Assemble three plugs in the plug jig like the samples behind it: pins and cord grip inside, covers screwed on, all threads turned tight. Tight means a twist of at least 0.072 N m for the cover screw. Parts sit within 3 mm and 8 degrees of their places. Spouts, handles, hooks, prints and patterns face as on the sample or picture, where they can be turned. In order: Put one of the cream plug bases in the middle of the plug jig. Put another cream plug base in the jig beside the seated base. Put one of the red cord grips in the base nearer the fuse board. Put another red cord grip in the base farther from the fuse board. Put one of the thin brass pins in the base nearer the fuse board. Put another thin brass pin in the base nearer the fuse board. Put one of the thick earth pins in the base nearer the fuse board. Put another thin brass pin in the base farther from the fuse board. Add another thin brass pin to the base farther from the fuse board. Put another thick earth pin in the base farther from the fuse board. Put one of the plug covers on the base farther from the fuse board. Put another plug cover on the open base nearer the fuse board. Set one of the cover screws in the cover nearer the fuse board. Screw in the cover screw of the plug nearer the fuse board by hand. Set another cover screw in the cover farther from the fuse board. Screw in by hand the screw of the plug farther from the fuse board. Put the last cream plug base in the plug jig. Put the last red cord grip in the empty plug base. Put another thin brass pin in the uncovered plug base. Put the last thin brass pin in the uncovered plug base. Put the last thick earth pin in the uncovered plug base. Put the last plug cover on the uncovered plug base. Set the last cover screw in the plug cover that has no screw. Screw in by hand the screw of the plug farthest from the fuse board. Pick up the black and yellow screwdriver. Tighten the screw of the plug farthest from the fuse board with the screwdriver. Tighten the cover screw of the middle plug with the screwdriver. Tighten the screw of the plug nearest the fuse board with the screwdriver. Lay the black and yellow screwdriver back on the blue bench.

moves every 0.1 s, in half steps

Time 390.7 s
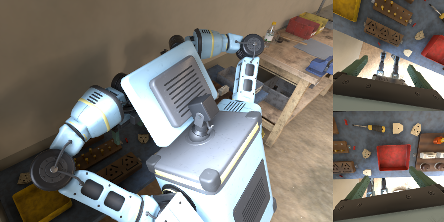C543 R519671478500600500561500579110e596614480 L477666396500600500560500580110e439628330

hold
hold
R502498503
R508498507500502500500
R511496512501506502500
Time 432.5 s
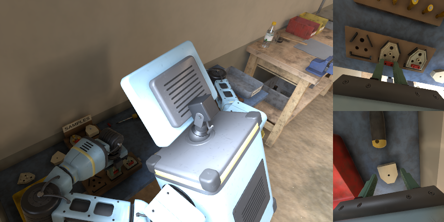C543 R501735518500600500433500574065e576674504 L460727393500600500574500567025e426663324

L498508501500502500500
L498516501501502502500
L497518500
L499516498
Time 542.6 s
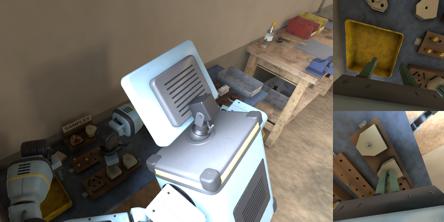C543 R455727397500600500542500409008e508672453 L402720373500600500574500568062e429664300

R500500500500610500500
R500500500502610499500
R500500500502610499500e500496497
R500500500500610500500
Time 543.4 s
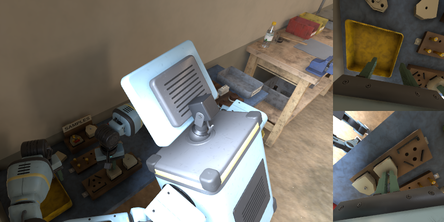C543 R455727397500600500406500465008e508670453 L402720373500600500574500568062e429664300

R499500498500610500500e500496500
R499500498500610500500
R499500498499610498500
R499500498499612498500e500496500
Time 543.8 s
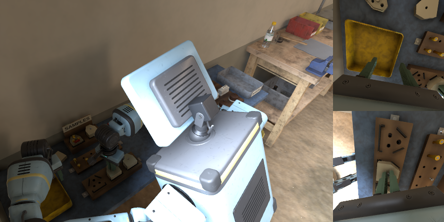C543 R455727397500600501416500554009e508670453 L402720373500600500574500568062e429664300

R499500498500612500500
R500500500500610500500
R500500500500610500500e501496502
R500500500500610500500
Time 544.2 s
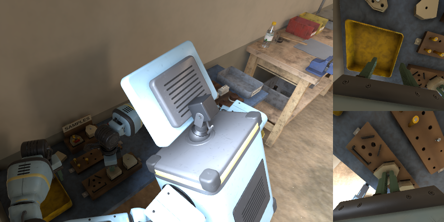C543 R455727397500600500483500599008e508669453 L402720373500600500574500568062e429664300

R500500500500610500500
R500500500500612500500e500496500
R500500500499612498500
R500500500499610498500
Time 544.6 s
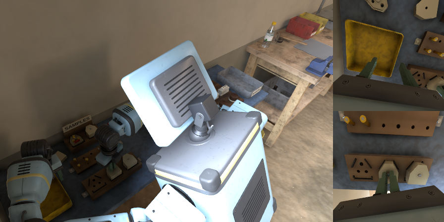C543 R455727397500600500553500585008e508669453 L402720373500600500574500568062e429664300

R499500498500610500500e500496500
R499500498500610500500
R499500498500610500500e500494500
R500500500500610500500
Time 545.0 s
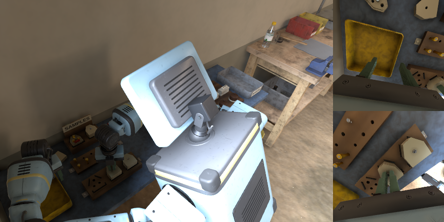C543 R455727397500600500598500519008e508668453 L402720373500600500574500568062e429664300

R499500498500604500510e502490499
R499500498500566500507
R500500500500516500500
R501502502500458500500
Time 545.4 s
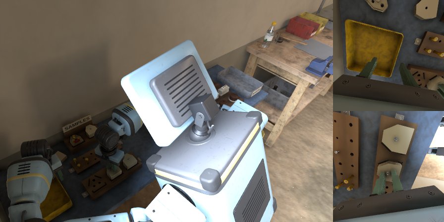C543 R455727396500600500592500461018e508667453 L402720373500600500574500568062e429664300

R500498503498412501500
R500500500500392500500
R500500500500390500500e499500498
R499500498500390500500
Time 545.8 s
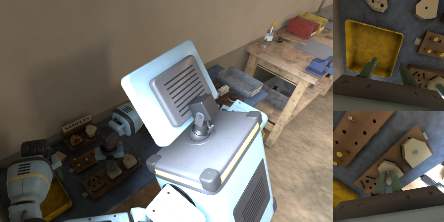C543 R455727397500600500595500532015e508668453 L402720373500600500574500568062e429664300

R500500500500390500500
R502500499498388501500e501500502
R501500502498388501500
R498500501501390502500
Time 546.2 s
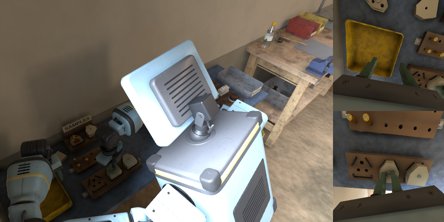C543 R455727397500600500540500592015e508669453 L402720373500600500574500568062e429663300

R500502500500390500500
R500500500500390500500e500498500
R500500500500390500500
R500500500501388502500
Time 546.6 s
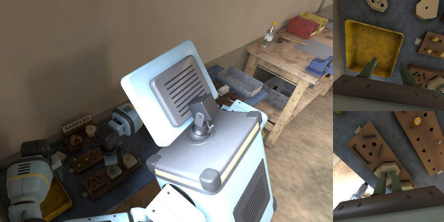C543 R455727397500600500460500592015e508669453 L402720373500600500574500568062e429664300

R500500500501388502500
R500500500500390500500e500500500
R500500500500390500500
R500500500498390501500
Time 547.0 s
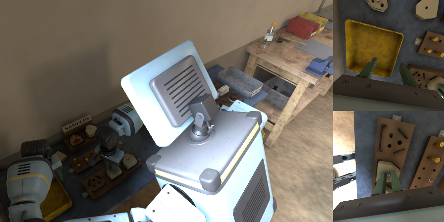C543 R455727397500600501405500532015e508670453 L402720373500600500574500568062e429664300

R500500500498390501500e501500502
R500500500500390500500
R500500500501388502500
R500502500500388500500
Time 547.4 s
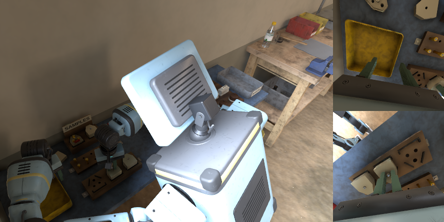C543 R455727397500600500408500461015e508671453 L402720373500600500574500568062e429664300

R500498500500390500500e500498500
R500498500500390500500
R500500500500390503500
R500500500498390501500e500498503
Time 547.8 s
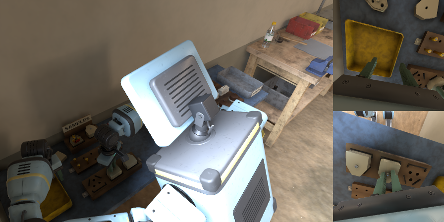C543 R455727397500600500466500406015e508671453 L402720373500600500574500568062e429664300

R500500500500390500500
R500500500501390502500
R500498500498396501500e500498500
R500502500500434500500
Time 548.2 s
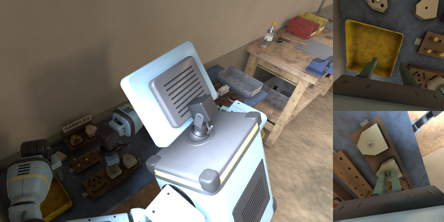C543 R455727396500600500546500411015e508671453 L402720373500600500574500568062e429664300

hold
hold
R500498500500500500485
hold
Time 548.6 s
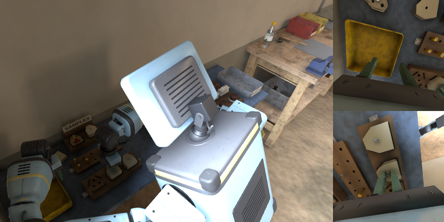C543 R455727396500600500562500422011e508671453 L402720373500600500574500568062e429664300

hold
hold
hold
hold
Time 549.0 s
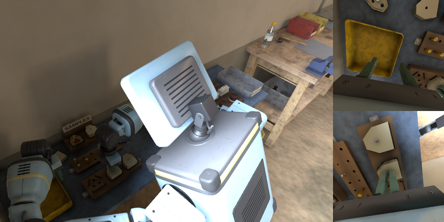C543 R455727397500600500562500422008e508671453 L402720373500600500574500568062e429664300

R500500500500546500500
R500500500500592500500
R500500500499610498500e501498502
R500500500499610498500
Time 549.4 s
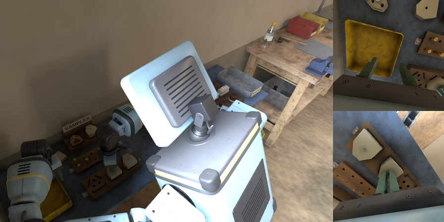C543 R455727397500600500513500401008e508671453 L402720373500600500574500568062e429664300

R500502500500610500500
R502502499500610500500e500498500
R502502499499610498500
R502500499500610497500
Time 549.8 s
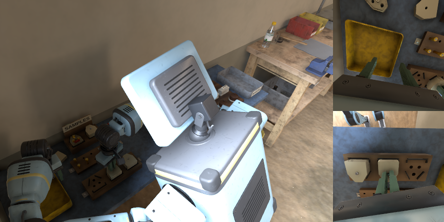C543 R455727397500600500436500423008e508671453 L402720373500600500574500568062e429664300

R500500497500612497500e499498498
R500502497500612500500
R500502497500610500500
R500500497499610498500e500496497
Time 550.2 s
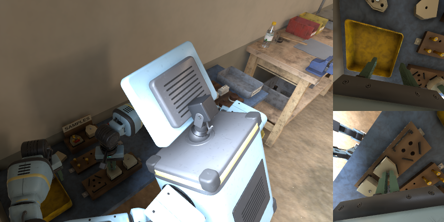C543 R455727397500600501400500495008e508671453 L402720373500600500574500568062e429664300

R498502497499610498500
R498502497500610500500
R499502498500610500500e498500501
R499502498500610500500
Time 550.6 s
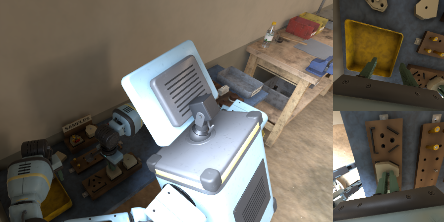C543 R455727397500600501422500563008e508670453 L402720373500600500574500568062e429664300

R499502498500612500500e500496500
R496502498500612500500
R496502498498610501500
R497502500498610501500e501494502
